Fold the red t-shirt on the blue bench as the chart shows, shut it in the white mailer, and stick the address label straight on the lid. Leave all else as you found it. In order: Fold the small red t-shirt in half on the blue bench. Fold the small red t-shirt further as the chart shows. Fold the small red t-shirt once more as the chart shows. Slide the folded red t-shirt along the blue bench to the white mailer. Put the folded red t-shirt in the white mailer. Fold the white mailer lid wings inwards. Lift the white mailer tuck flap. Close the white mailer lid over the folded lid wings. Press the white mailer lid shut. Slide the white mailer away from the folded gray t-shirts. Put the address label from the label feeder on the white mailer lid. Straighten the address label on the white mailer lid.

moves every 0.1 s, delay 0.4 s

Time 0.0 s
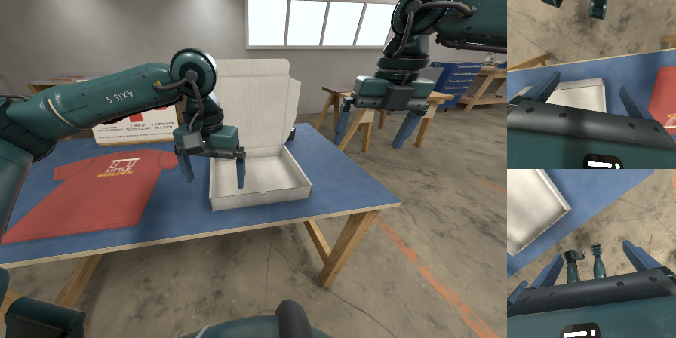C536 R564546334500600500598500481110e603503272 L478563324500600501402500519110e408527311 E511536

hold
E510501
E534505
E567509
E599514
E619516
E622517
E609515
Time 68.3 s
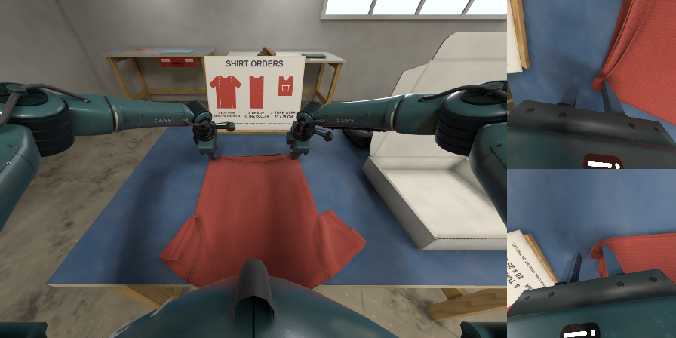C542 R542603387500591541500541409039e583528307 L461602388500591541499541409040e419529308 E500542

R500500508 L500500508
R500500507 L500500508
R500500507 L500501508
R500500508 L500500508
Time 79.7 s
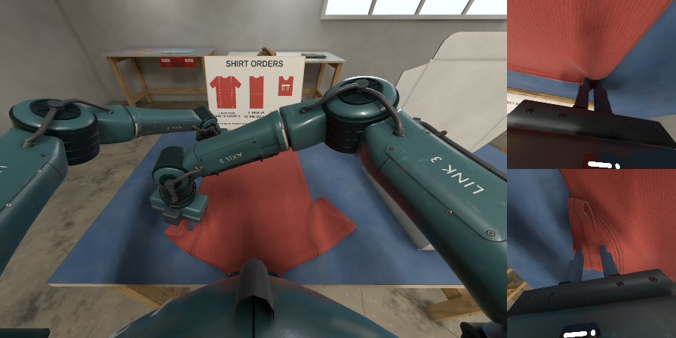C542 R455605310480598504596520481030e537527308 L463604400500585553400500501010e425535311 E500542

hold
hold
hold
R500500501
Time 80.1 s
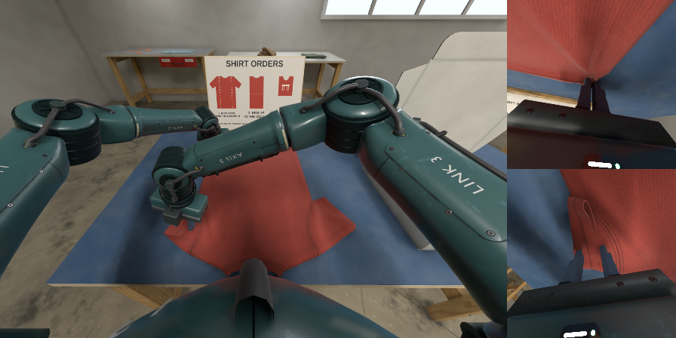C542 R455605310480598504596520481030e537527308 L464604400501585553400500501005e426535311 E500542

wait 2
R500500501500500501493
R498500501
R497501501
hold
R499500500500500499494
R498500500
R497501501
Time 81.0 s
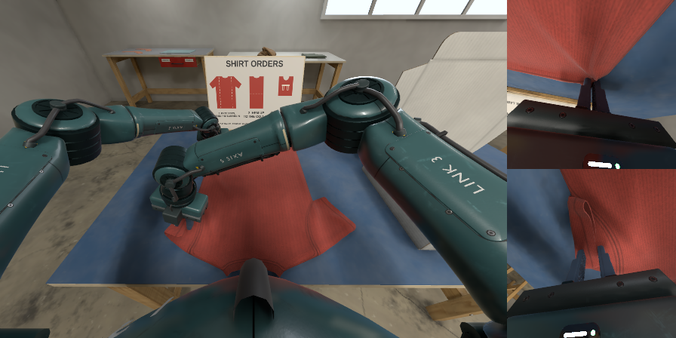C542 R454605310479598504596521481023e537527308 L464604400501585553400500501005e426535311 E500542

R498501501
R499501501500500501493
R498501501
R497501501
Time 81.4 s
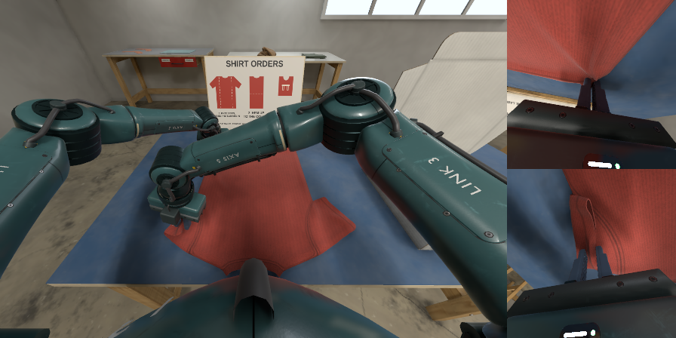C542 R454605310480598504596520481017e536528308 L464604400501585553400500501005e426535311 E500542

hold
R499500500499500500495
R499501501
R498501501500500500497
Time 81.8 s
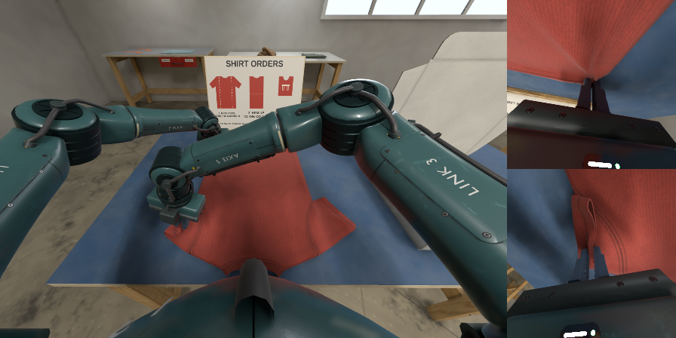C542 R453606310479598504596521481011e536528308 L464604400501585553400500501005e426535311 E500542

R498501501
hold
hold
hold
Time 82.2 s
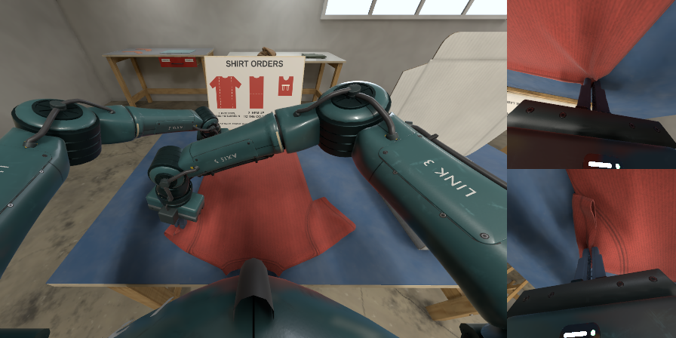C542 R452606311479598503596521481004e535529308 L464604400501585553400500501005e426535311 E500542

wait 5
R500496501 L500503499
R500491501500499499500 L501501499
R502487502 L501499499
R503484502500498500500 L502497499
R505481502500495501500 L503494500500499501500
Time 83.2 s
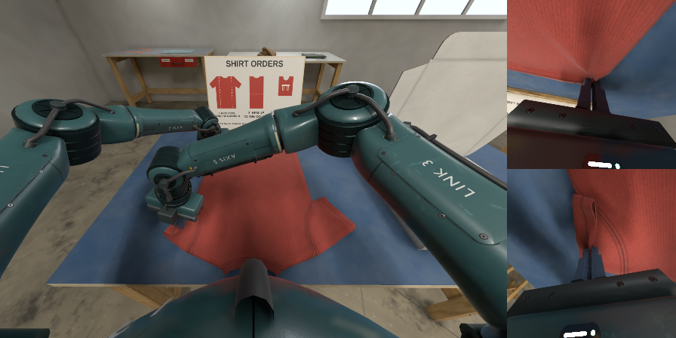C542 R452606311479598504596521481004e535529308 L464604400501585553400500501005e426535311 E500542

R506479502500493502500 L504492500
R508479502500492502500 L505491500500500500500
R509479501500492503500 L506491500
R510480501500492503500 L507492500
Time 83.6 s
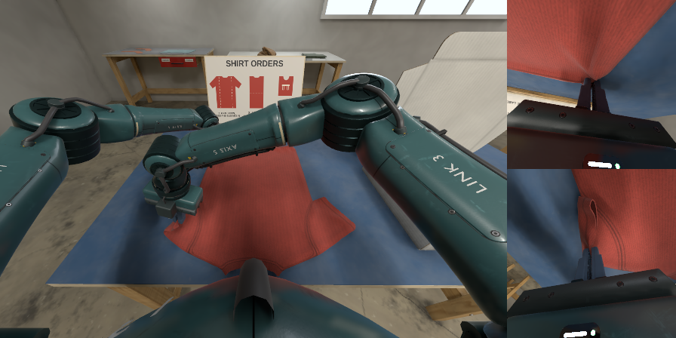C542 R453600311479598503596521484004e536526307 L465603399501585553400500501005e426535310 E500542

R512482501500492503500 L508493500
R514485501500492502500 L507494501
R515487501500492501500 L507495501
R517488501500493501500 L508496500
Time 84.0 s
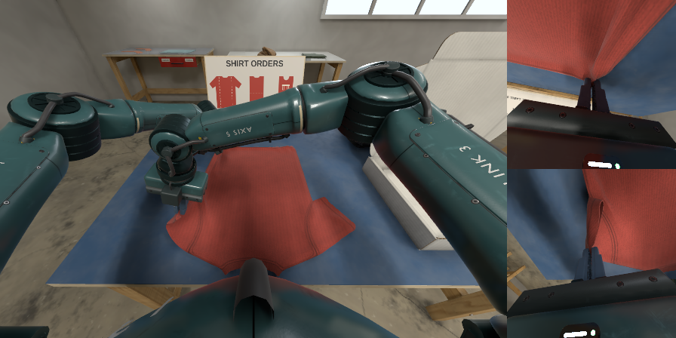C542 R456590312475597501597525495004e543523308 L467600399500585553400500500005e427533311 E500542

R518488501500493501500 L508496499
R520489501500493501500 L508496500
R521490501499493501500 L508496500
R522492501499494501500 L509497500
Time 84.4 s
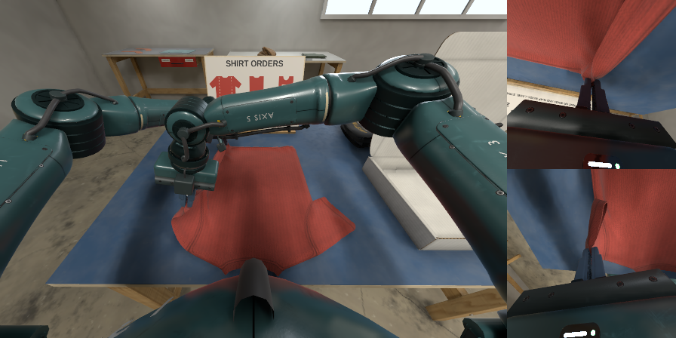C542 R462584312472596498596528507004e551521309 L470597399500585553400500500005e429532311 E500542

R522495500500494501500e523498498 L509498500
R522498500500493501500 L508499500
R521500501500494500500 L507500500
R521502502500495500500 L507501500
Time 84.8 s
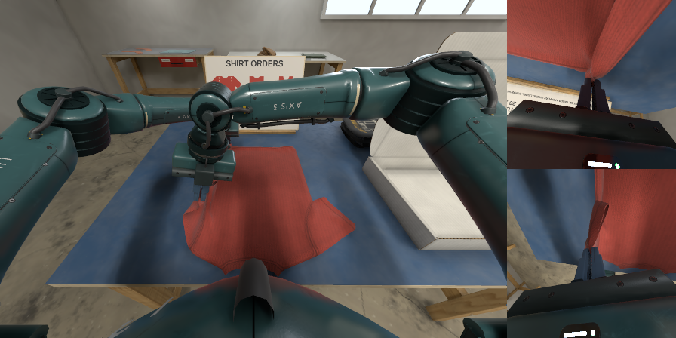C542 R471579313471595495594530516004e561521309 L474595399500585553400500500005e431531311 E500542

R522504501500494500500 L507502500
R523506501500494500500 L507502500
R522508501500495499500 L507503500
R522509501500495499500 L507503500
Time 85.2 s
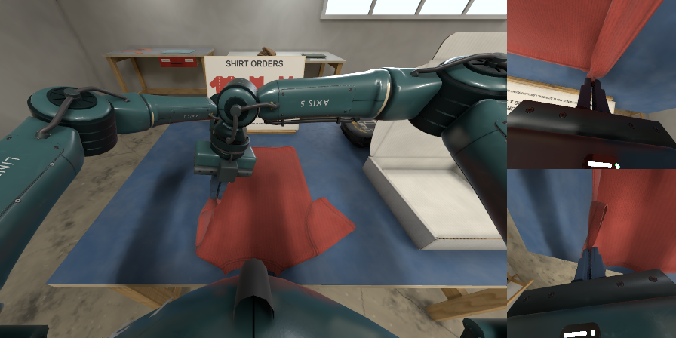C542 R481578313470595492592531525004e570521308 L477595399500585553400500500005e434531312 E500542

R522509500500494500500 L507503500
R521510500500494500500 L506503500
R519510500500495499500 L506504500
R517511500500496499500 L506504500
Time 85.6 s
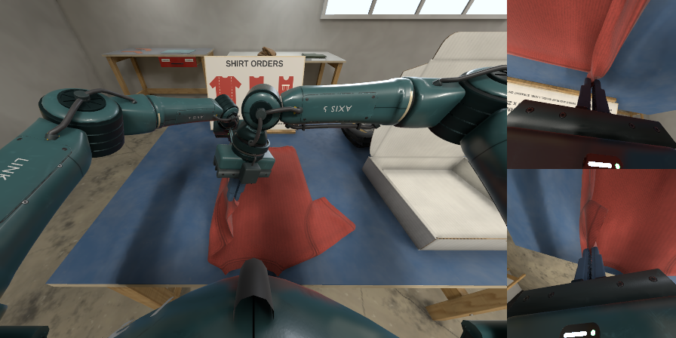C542 R490581313471595490590530532004e579524307 L480596399500585553400500500005e436532312 E500542

R516512500500496499500e513502495 L505503500
R516514500500496499500e510504496 L504503500
R515515500501496498500e509506497 L504504500
R515518500501497498500e509508497 L504505500
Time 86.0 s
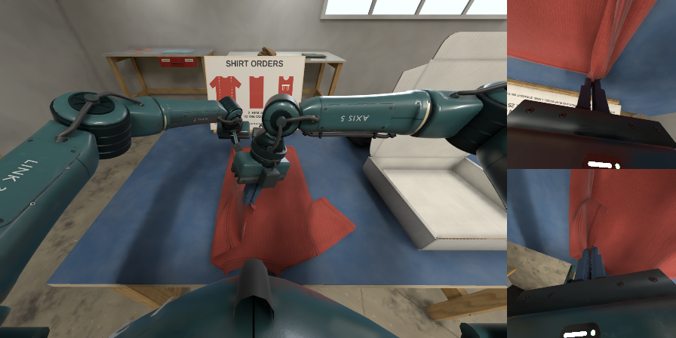C542 R499585313473595488587530539004e587528305 L483598399500585553400500500005e439533312 E500542

R513519500501497498500e509507497 L504505500
R512518500501497499500 L504505500
R510516501501497499500 L503504500
R508514501500497499500 L502503500
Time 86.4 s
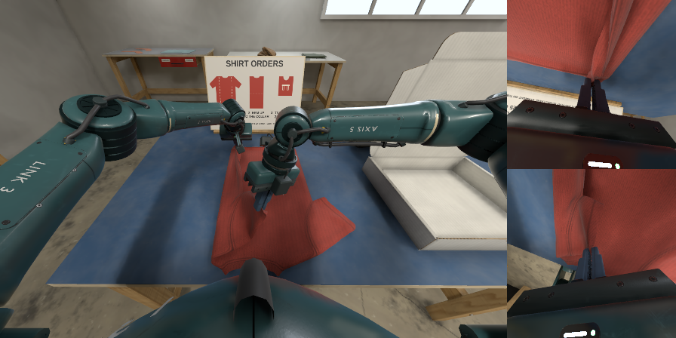C542 R506592313475596487585528544004e591530303 L485599399500585553400500500005e441534312 E500542

R505511500500498499500 L501503500
R503506500
hold
hold
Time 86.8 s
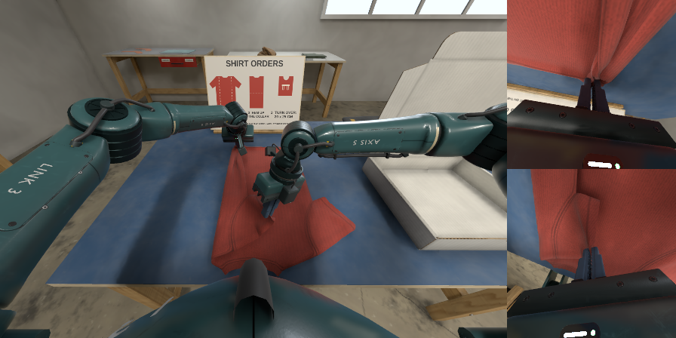C542 R510599313477597487584526548004e595533302 L486601399500585553400500500005e442536313 E500542

L500500500
hold
R500503500
R500506500500500500509 L499500500500500500507
R501507500
R502505500500500500510 L500501501500500500510
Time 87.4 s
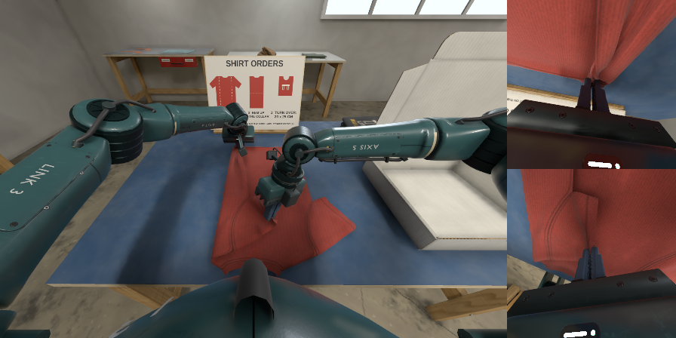C542 R512601313478597487583526549004e595534302 L487601399500585553400500500005e443536313 E500542

R502503500500500500505 L501501500500500500504
R502501501500500500504 L502500500500500500503
R502499501 L503499500
R503499502500500500511 L504500500500500500513
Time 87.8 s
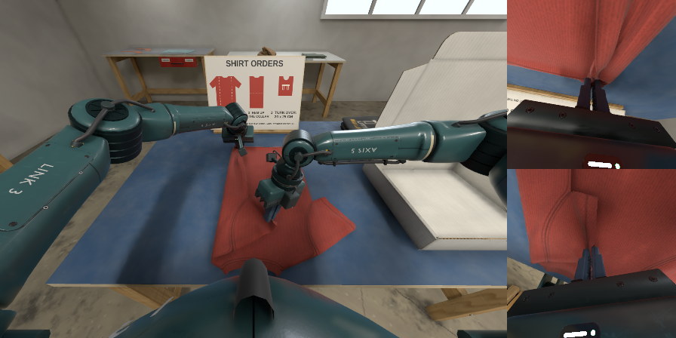C542 R512604313478597487583526549008e595536302 L486601399500585553400500500010e443536313 E500542

R503499502 L505501500
R504498503500500500506 L505500500500500500506
R504498503 L506499500
R505497503 L506499500
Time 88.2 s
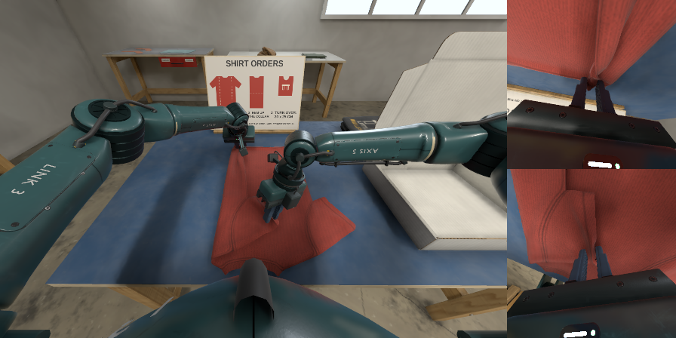C542 R513604313478597487583526549021e596536302 L487601399500585553400500500022e443536313 E500542

R507495504 L507497500
R509493505 L508493500
R507491505 L506490500
R505490503 L503490499
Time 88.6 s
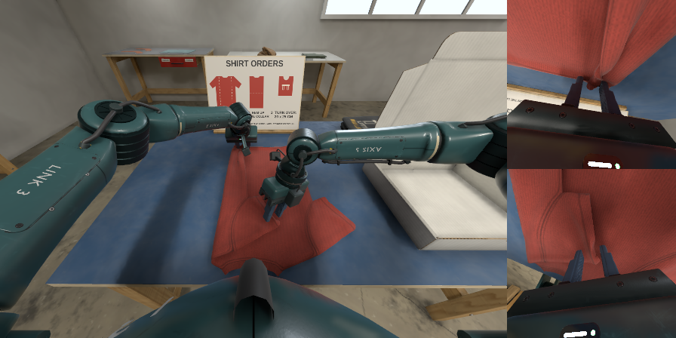C542 R514603314478597487583526549031e597536301 L490601399500585553400500500031e445536313 E500542

R504490502 L502490499
R503489502 L501489499
R503487502 L501488498
R502486501 L501487498
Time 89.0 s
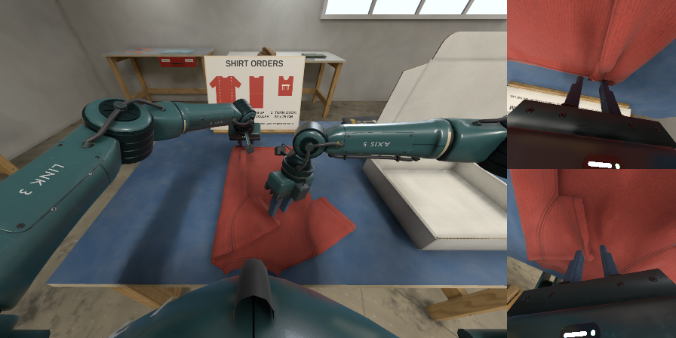C542 R517600316478597487583526549031e599535300 L492598399500585553400500500031e448536313 E500542

R501487501 L501487498
R501488501e502492498 L500489498
R501490500e502493498 L500490498
R500492500e500494499 L500492498
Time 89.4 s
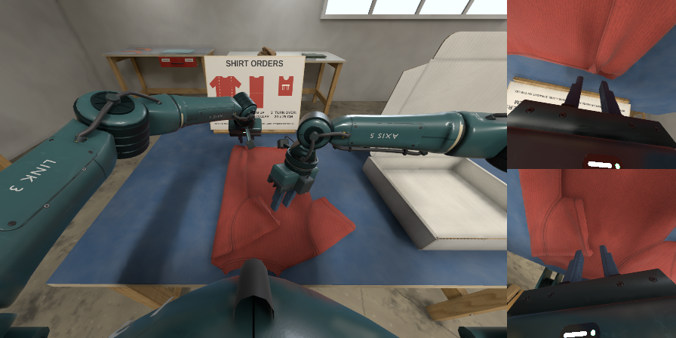C542 R519595317478597487583526549031e601533298 L493593398500585553400500500031e447533312 E500542

R500495500 L500496499
hold
hold
hold
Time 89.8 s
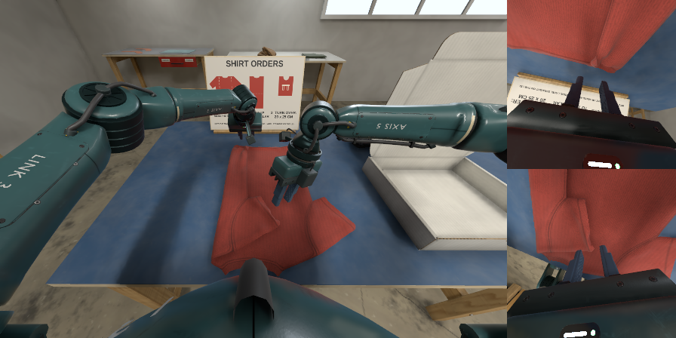C542 R519590317478597487583526549031e601530298 L493589397500585553400500500031e446530312 E500542

B500498500
B500491500
B501482501
B501476501
B501476501
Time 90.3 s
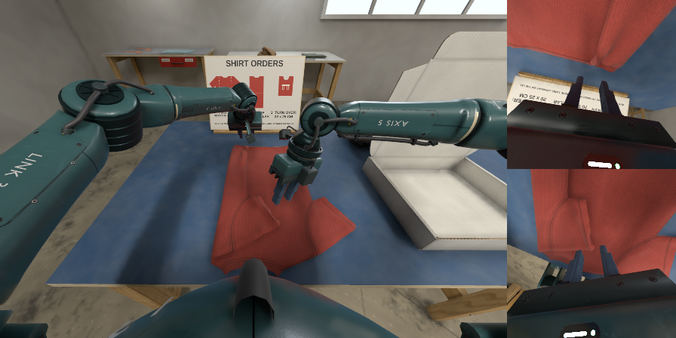C542 R519589317478597487583526549031e601529298 L493588397500585553400500500031e446529312 E500542

B501480501
B501488501
hold
hold
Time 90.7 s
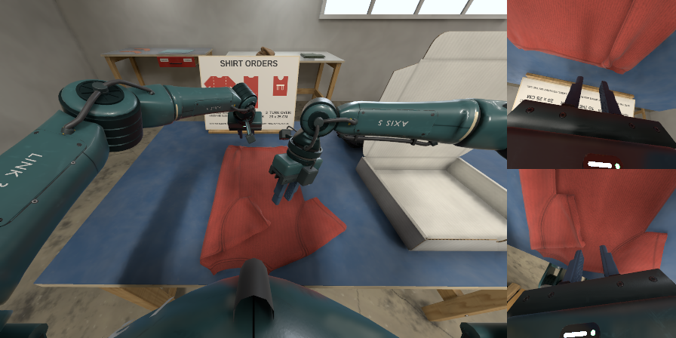C542 R519589317478597487583526549031e600529298 L493588397500585553400500500031e444529312 E500542

hold
hold
hold
hold
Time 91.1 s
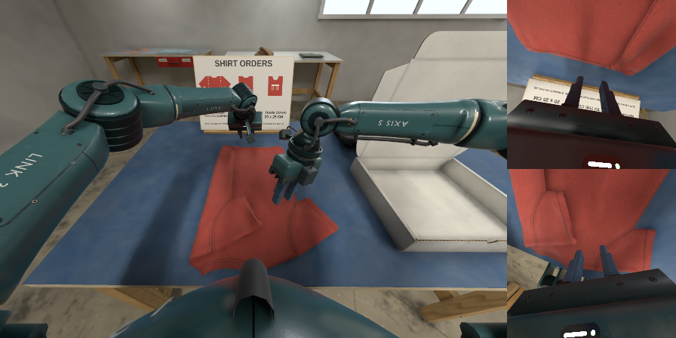C542 R519589317478597487583526549031e601529298 L493588397500585553400500500031e446529312 E500542

R505494506502502499500 L490497494499500500500
R511488513504505497500 L479494488497500500500
R517482519506507496500 L469491482495500500500
R520479523507508495500 L466491477494500500500
R523475528509510494500 L464489472493500500500
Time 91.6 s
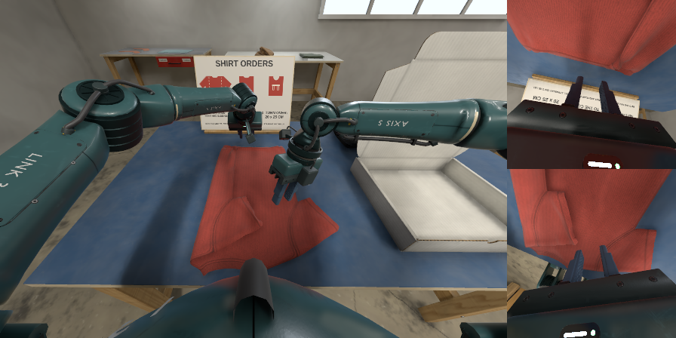C542 R519589317478597487583526549031e601529298 L493588397500585553400500500031e446529312 E500542

R523474531510511494497 L466489468491500500497
R520474532510512493500 L473491466491500500500
R515475533510512493500e493482499 L481495465491500500500
R508476534510510496500e490483501 L491498463491499500500
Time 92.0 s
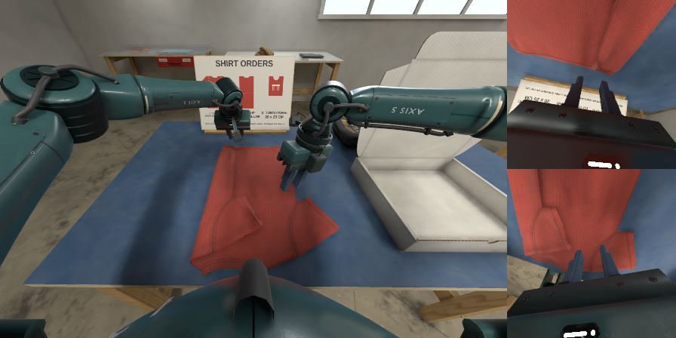C542 R526582325482598497589517543031e604525295 L482585390500588548400500501031e432523310 E500542

R504477536510508498500 L499500460491497500500
R502477540511507500500 L508501457491496500500
R501476543511507501500 L514502454490496500500e499490496
R500477543511506501500 L519502451490496499500
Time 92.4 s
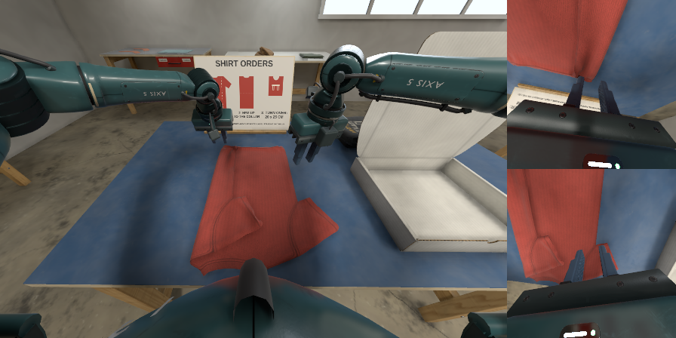C542 R534571339493599513596503528028e603518293 L470581376500593537400500501028e417518305 E500542

R500477544511506501500 L524503450490496499500
R500479542511506501500 L527503452491495500500
R501481538511506502500 L530504455491495500500
R501484532511507502500 L532504458490496499500e520496506
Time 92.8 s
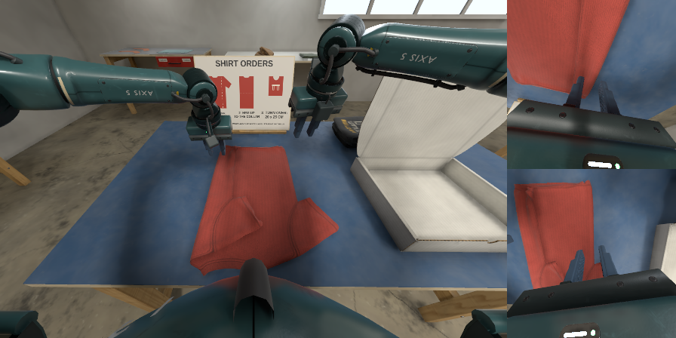C542 R536561355496596528599499517028e598514295 L472581358499597525400500496028e413515302 E500542

R501488526511507501500 L532504463490496499500
R500492517509505501500 L532504471492496499500
R500496508507503501500 L533505478494495499500
R500498503504502501500 L534505482497495500500
